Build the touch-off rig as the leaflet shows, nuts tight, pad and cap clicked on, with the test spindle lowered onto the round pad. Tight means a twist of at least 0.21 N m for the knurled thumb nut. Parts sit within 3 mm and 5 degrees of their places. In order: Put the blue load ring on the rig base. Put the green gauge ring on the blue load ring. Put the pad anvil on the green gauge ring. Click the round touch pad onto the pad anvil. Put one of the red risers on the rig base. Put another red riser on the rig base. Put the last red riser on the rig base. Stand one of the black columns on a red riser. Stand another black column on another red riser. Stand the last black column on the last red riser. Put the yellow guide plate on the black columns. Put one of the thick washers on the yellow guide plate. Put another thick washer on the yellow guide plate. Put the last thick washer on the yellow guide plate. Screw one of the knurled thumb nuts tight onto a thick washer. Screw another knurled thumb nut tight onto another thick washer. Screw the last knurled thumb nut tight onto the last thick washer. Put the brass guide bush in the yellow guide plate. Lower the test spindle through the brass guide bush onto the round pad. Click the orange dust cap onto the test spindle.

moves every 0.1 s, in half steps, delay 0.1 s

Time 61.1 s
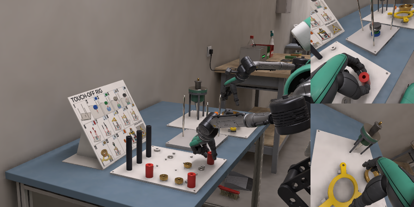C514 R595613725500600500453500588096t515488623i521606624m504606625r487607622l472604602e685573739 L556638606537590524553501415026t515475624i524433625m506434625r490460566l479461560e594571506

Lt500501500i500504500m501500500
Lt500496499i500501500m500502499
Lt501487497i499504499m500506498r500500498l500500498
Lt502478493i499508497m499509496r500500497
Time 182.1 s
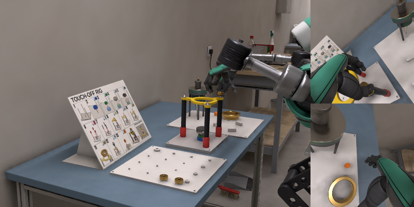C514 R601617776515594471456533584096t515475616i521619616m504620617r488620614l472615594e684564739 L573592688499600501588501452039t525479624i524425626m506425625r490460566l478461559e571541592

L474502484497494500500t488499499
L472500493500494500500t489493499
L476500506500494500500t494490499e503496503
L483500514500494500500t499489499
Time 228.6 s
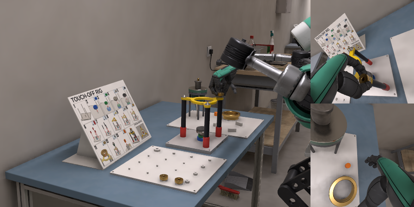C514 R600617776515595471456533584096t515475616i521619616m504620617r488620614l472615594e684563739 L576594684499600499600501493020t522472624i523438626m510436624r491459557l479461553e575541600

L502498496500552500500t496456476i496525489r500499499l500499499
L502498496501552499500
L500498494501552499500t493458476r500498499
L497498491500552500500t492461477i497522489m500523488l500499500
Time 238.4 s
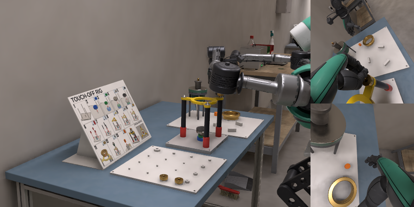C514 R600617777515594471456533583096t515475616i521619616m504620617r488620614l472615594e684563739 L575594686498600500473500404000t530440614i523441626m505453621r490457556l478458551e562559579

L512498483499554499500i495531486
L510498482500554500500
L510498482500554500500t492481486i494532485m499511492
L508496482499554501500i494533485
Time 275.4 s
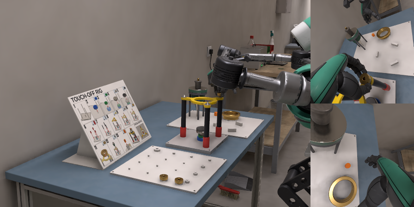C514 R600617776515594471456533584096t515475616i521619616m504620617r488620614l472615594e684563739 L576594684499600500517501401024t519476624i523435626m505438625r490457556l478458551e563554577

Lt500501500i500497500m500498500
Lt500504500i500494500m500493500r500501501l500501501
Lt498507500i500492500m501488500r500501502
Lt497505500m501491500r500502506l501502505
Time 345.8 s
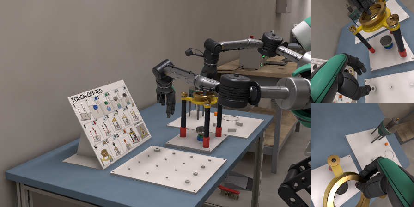C514 R558595681499595469494531595000t517538624i521555625m505552625r487547621l474553607e636542711 L518604635500600501485501401033t515477624i524429625m506429625r490460566l479461559e564564548

R501504518i500503500m499502500r500502500l500502500
R499502520t500502499i500505501m500504501r500503500l500503500
R501502521t500504498i500507501m500504500r500503500l500503500
R502502520t499502498i500511501m500509500r500508500l499507501
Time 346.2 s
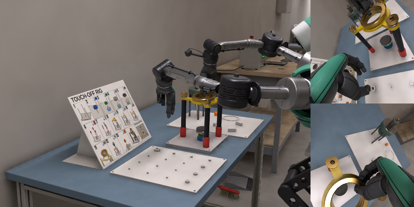C514 R558596683499595468494532595009t517529625i521554624m504554625r487549621l474555607e636543712 L518604635500600501485501401033t515477624i524429625m506429625r490460566l479461559e564564548

R502502517t498503498i500512502m500511501r501509500l499507501
Rt498503499i500512502m500507501r500509500l499506501
Rt497505499i500502500m500502500r500508500l500504501
Rt497507499i500497500m500499500
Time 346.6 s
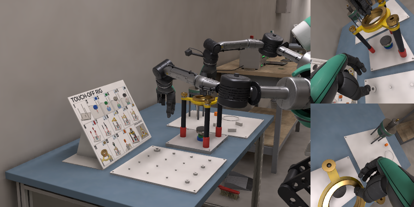C514 R558596685499595468494532595024t516526625i521566626m504564625r488559621l473563608e637543713 L518604635500600501485501401033t515477624i524429625m506429625r490460566l479461559e564564548

Rt498508499
Rt498508499i500498500
Rt498509498
R500500506t498505498i500503499m500503500r500504500l500504500
R500484506t498499498i500509500m500509500r500509500l500509500
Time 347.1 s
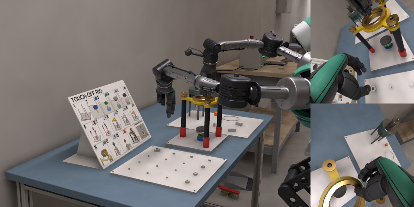C514 R558595684499595468494532594020t515527625i521562626m504563625r487563621l473564609e637543713 L518604635500600501485501401033t515477624i524429625m506429625r490460566l479461559e564564548

R503466506t498491499i500514500m500514500r500513500l500514500
R503452503t500488500r500511500l500511500
R500448500t501491501
R500458500t502495501l500502500
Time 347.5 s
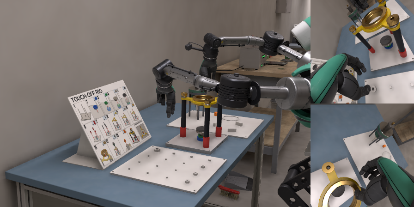C514 R558588685499595468495532595042t513519624i521576625m504576625r487576621l473578609e637541712 L518604636500600500485500401033t515477624i524429625m506429625r490460566l479461559e564564548

R499472499
R500488500
hold
hold
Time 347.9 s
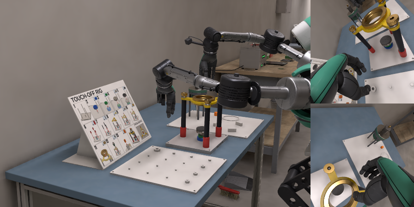C514 R558583685499595468494532595046t515516625i521577625m504577625r487578621l473580609e637539711 L518604635500600501485500401033t515477624i524429625m506429625r490460566l479461559e564564548

hold
R501500499
hold
Ri500502500
Rt500494501i501509502m500505501r500494499l500499500
Rt500484501i502519501m501514501r501478488l502484497
Rt500476499i502521500m501523501r502463464l506464482
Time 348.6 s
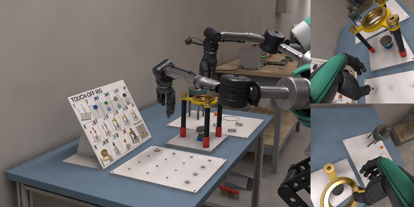C514 R558583685499595468494532595049t515515625i521580626m504578626r487576621l473579609e637539711 L518604635500600501485500401033t515477624i524429625m506429625r490460566l479461559e564564548

Rt500479497i502518497m502523499r502470455l506462460
Ri501511497r501488464l504478457
Rm501507499r501498482l500495471
Rl500500491
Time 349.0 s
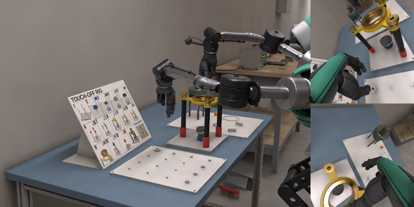C514 R558583685499595468495532595096t515490623i524604625m506604626r490539575l479538572e637539711 L518604635500600501485500401033t515477624i524429625m506429625r490460566l479461559e564564548

Rt500499500r500500498l501500498
Rr500501496l501501498
R501498501t500506502i500495502m500499500
R501500521503496500500t500514502i500488502m500493500
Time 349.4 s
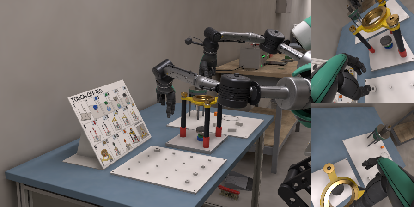C514 R558583685499595468494532595096t515488623i524606624m506606626r490540569l479538561e637539711 L518604635500600501485500401033t515477624i524429625m506429625r490460566l479461559e564564548

R501500545507490502500t500516501i500484501m500488500
R501500574508482503500t500512500m500489500
R501500592510478505500t500509499i500491499m500489499
R503502602511476503500t500506500i500490500m500488500
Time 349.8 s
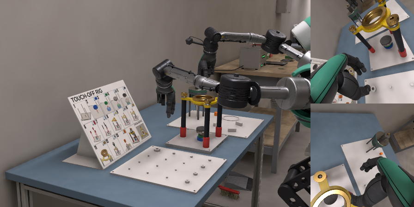C514 R558583696501596472485527595072t515505624i524590625m506594626r490540566l479539560e640539714 L518604635500600501485501401033t515477624i524429625m506429625r490460566l479461559e564564548

R502502605511476503500t500507500i500495500m500488500e540504534
R502502605511476503500t500506500i500495500m500495500
R502500605513476505500i500497500m500495500
R502502605513476505500t501508500i500495500m500496500r500500499l500500499
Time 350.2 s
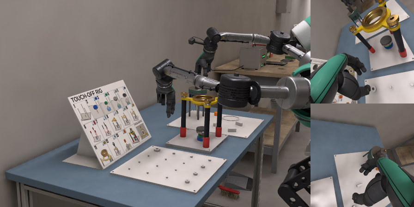C514 R559584716503598479470521593055t515512624i524582625m506582625r490540566l479539560e648541721 L518604635500600501485501401033t515477624i524429625m506429625r490460566l479461559e564563548

R502502605511476506500t500499500i500499500m500499500r500499500l500500499
R502502605511476506500t500499500m500499500r500499500l500499500
R502502605513476505500i500501500r500500501l500500501
R502500605513476505500r500501500
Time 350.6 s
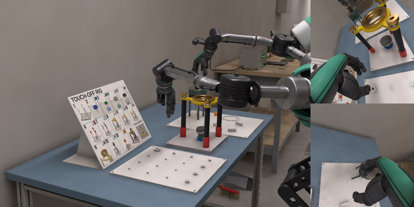C514 R559585741502599488452511587050t515514624i524579625m506580625r490539566l479539559e655544727 L518604635500600501485500401033t515477624i524429625m506429625r490460566l479461559e564563548

R504502603513476505500
R503502596511476506500
R502500586510478505500
R501500565508484503500
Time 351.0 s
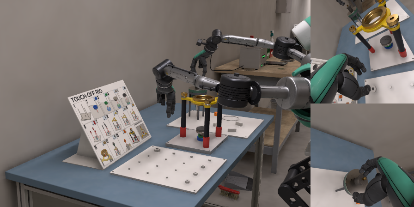C514 R560585762501600497437503577050t515514624i524579625m506579625r490540566l479539560e658548730 L518604635500600501485500401033t515477624i524429625m506429625r490460566l479461559e564563548

R500500541506492503500
R501498518503496503500
R500498506
hold
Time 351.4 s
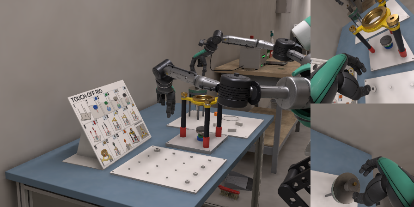C514 R560585770500600500432500573050t515514624i524579625m506579625r490540566l479539560e658550731 L518604635500600501485500401033t515477624i524429625m506429625r490460566l479461559e564563548

hold
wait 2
R500522500
R500544500499500499500
R500554500
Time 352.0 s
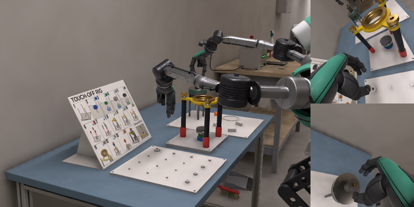C514 R560586770499600500432500573050t515514624i524579625m506579625r490540566l479539560e659551731 L518604635500600501485501401033t515477624i524429625m506429625r490460566l479461559e564563548

R499548499
R500540500
R500530500
R501518499
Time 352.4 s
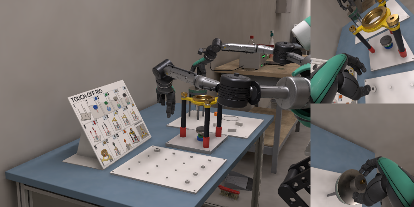C514 R559597770500600499432501573050t515514624i524579625m506579625r490540566l479539560e659554732 L518604635500600500485500401033t515477624i524429625m506429625r490460566l479461559e564563548

hold
hold
hold
Rt500505500i500495500m500495500
hold
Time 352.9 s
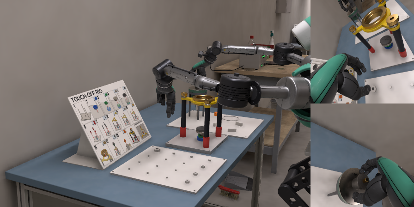C514 R559599770500600499432501573050t515514624i524579625m506579625r490540566l479539560e659555732 L518604635500600501485500401033t515477624i524429625m506429625r490460566l479461559e564563548

Rt500505500i500495500m500495500
Rt500504500i500495500m500495500
Rt500504500i500495500m500495500
Rt500504500i500495500m500495500
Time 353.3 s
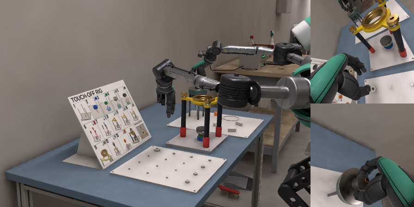C514 R559599770500600499432501573037t515520624i524572625m506572625r490540566l479539560e659555732 L518604635500600501485500401033t515477624i524429625m506429625r490460566l479461559e564563548

Rt500504500i500495500m500495500
Rt500504500i500495500m500495500
Rt500504500i500495500m500495500
Rt500501500i500499500m500499500
Rt501515496i499493498m500493497r500500498l500500498
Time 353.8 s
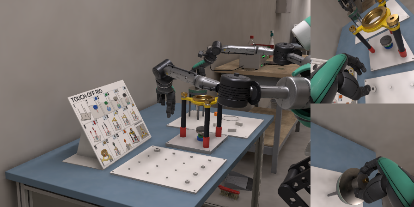C514 R559599770500600499432501573028t515524625i524567626m506567626r490540566l479539560e659555732 L518604635500600500485500401033t515477624i524429625m506429625r490460566l479461559e564563548

Rt503530489i498486495m499486493r500500497
Rt504539483i497481493m499481491r500500497l501500497
Rr500500497
Rt504538484i497480493m500480492r500500497l501501497
Rt504537484m500480491r500500497
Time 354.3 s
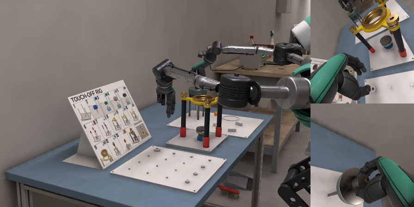C514 R559599769500600499432500573023t515527624i523565625m505566625r490540562l479539557e659555732 L518604635500600501485500401033t515477624i524429625m506429625r490460566l479461559e564563548

Rr500500497l500500498
Rr500500497l500500498
hold
R501482501t504538483r500501498l500501498
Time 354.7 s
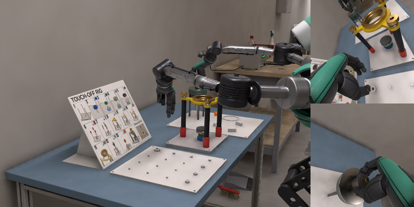C514 R559599770500600500432500573024t515527624i523565625m507566625r490540559l479540554e659555732 L518604635500600501485500401033t515477624i524429625m506429625r490460566l479461559e564563548

R500454503
R499422501e492466488 Le499500501
R500392494r499501499l500501499
R503370492501500501500
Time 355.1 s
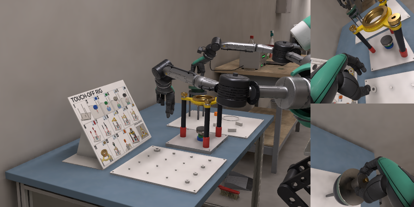C514 R559592771500600499432501573024t515527624i524565625m507566626r490541557l479541552e659553732 L517604636500600500485500401033t515477624i524429625m506429625r490460566l479461559e564564548

R503372492
R503380494r500501499l500500499
R502392496
R502404479
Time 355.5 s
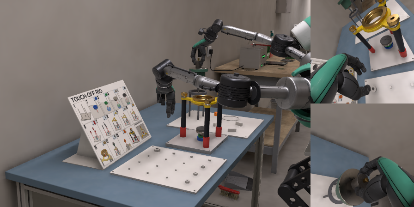C514 R559569770500600499432501573024t515527624i524565625m507566626r490542556l478542551e655545727 L518604636500600500485500401033t515477624i524429625m506429625r490460566l479461559e564563548

R503422448
R502444418
R501460405
R503470401
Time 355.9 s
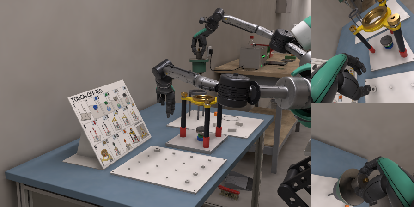C514 R559558762500600500432500573024t515527624i524565625m507566626r490542556l478542551e653539724 L517604636500600500485500401033t515477624i524429625m506429625r490460566l479461559e564563548

R502474402
R502474402
R500472401
R500470401e495476480
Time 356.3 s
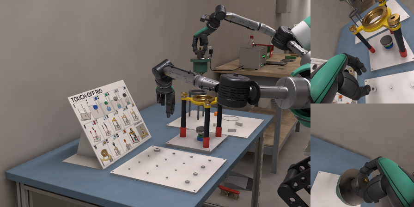C514 R558554740500600500432500573024t515527624i524565625m507566626r490542556l478542551e656535723 L517604636500600500485500401033t515477624i524429625m506429625r490460566l479461559e564564548

R502470402e492474477
R502472402e491476476
R502472402e484480474
R502472402e481480471
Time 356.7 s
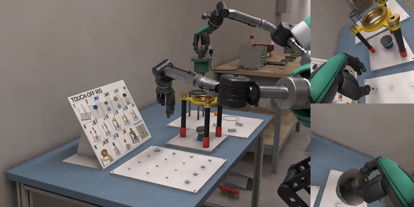C514 R558551720500600500432500573024t515527624i524565625m507566626r490542556l478542551e654531719 L517604636500600500485500401033t515477624i524429625m506429625r490460566l479461559e564564548

R502472402e483476467
R502472402e481474463
R502470402e479476460
R501472405e476478457
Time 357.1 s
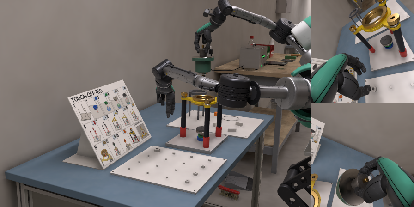C514 R557548700500600500432500573024t515527624i524565625m507566626r490542556l478542551e650527713 L517604636500600500485500401033t515477624i524429625m506429625r490460566l479461559e564563548

R501472405e474480455
R501476405e476480451
R500482404e476482448
R501508419e478496465
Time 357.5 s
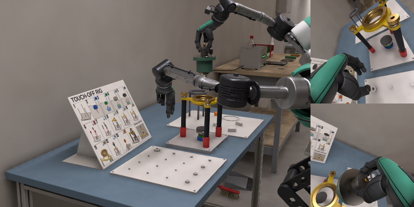C514 R556545681500600500432500574024t515527624i524565625m507566626r490542556l478542551e645523704 L517604636500600500485500401033t515477624i524429625m506429625r490460566l479461559e564563548

R502540446e486508491
R504568475e493516513
R504578496e496522523
R506568503e498520521
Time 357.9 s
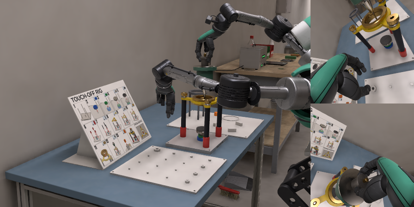C514 R556555670501600500432500573024t516527624i524565625m507566626r490542556l478542551e641524701 L517604635500600501485501401033t515477624i524429625m506429625r490460566l479461559e564564548

R504548502e497516514
R503518497e500506506
Re501500501
hold
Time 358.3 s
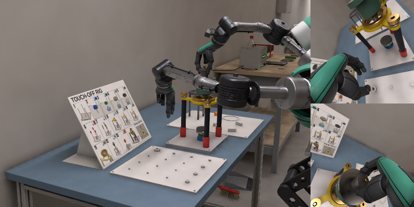C514 R556568671501600500432500574024t516527624i524565625m507566626r490542556l478542551e641527705 L517604636500600500485500401033t515477624i524429625m506429625r490460566l479461559e564564548

hold
hold
hold
hold
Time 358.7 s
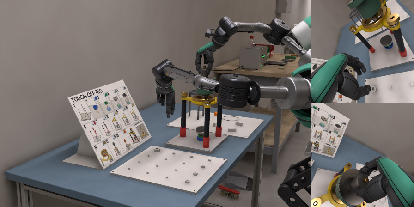C514 R556568671501600500432500574024t516527624i524565625m507566626r490542556l478542551e640527705 L517604635500600500485500401033t515477624i524429625m506429625r490460566l479461559e564564548

R506486497
hold
hold
hold
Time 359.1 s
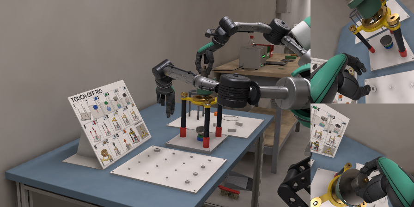C514 R556568671501600500432500574024t516527624i524565625m507566626r490542556l478542551e641527705 L517604635500600500485500401033t515477624i524429625m506429625r490460566l479461559e564564548

hold
R504488499503500500500
R504490496
R504490496504500502500
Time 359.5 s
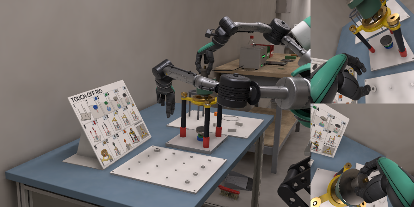C514 R556568671501600501432500574024t516527624i524565625m507566626r490542556l478542551e641527705 L517604635500600500485500401033t515477624i524429625m506429625r490460566l479461559e564564548

R504490496506500503500
R504490499507500502500
R504490499506500500500
R503490497506500500500
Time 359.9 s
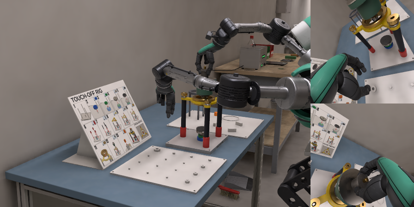C514 R556568671500600505432496573024t516527624i524565625m507566626r490542556l478542551e640527704 L517604635500600500485500401033t515477624i524429625m506429625r490460566l479461559e564564548

R504492496504500502500
R504500496504500502500
R506508497
R504518499
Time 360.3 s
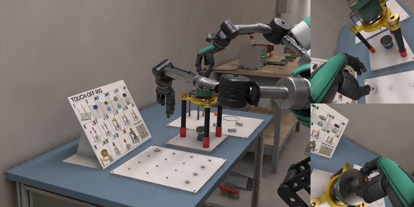C514 R556570670499600508432494573024t516527624i524565625m507566626r490542556l478542551e640526703 L517604635500600500485500401033t515477624i524429625m506429625r490460566l479461559e564564548

R504524499
R503528497
R503528497
R504524499
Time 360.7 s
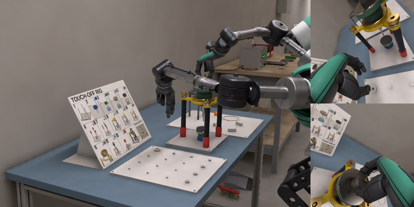C514 R556578671499600508432494573024t516527624i524565625m507566626r490542556l478542551e639529704 L517604636500600500485500401033t515477624i524429625m506429625r490460566l479461559e564564548

R504518499
R504504499
hold
hold
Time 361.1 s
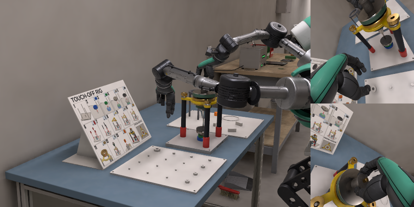C514 R556583671499600508432494573024t516527624i524565625m507566626r490542556l478542551e638531705 L517604635500600500485500401033t515477624i524429625m506429625r490460566l479461559e564564548

R504488499501500501500
R504490499500500503500
hold
R504492499
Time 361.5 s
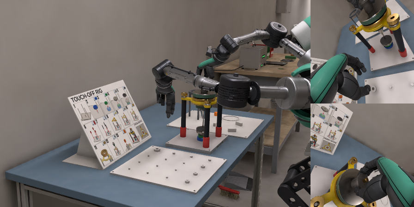C514 R557583671499600508432493573024t516527624i524565625m507566626r490542556l478542551e638531706 L517604635500600500485500401033t515477624i524429625m506429625r490460566l479461559e564564548

R503492497
R503494497
R503494497
R504496499
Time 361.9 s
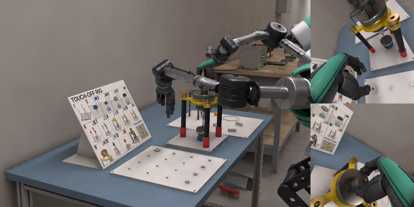C514 R556584671498600508432493573024t516527624i524565625m507566626r490542556l478542551e638531706 L517604635500600500485500401033t515477624i524429625m506429625r490460566l479461559e564564548

hold
R503494497
hold
hold
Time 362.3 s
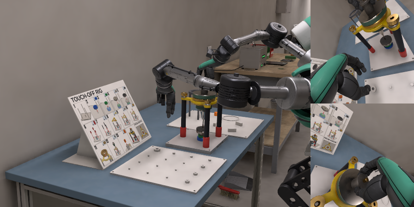C514 R557584671498600508432493573023t516527624i524565625m507566625r490542556l478542551e638531706 L518604635500600500485500401033t515477624i524429625m506429625r490460566l479461559e564564548

hold
R501488499
hold
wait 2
R504490499
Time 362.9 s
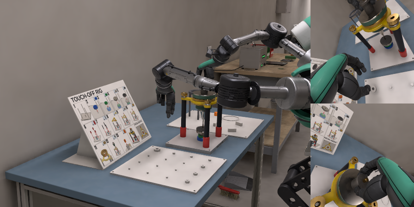C514 R556584670498600508432493573023t516527624i524565625m507566625r490542556l478542551e638531706 L517604635500600500485500401033t515477624i524429625m506429625r490460566l479461559e564564548

R504488499
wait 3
R503498497t503531488i498484495m499484493
R503502497t501512497i499494498m499494498
R504504499t500499500i500501500m500501500
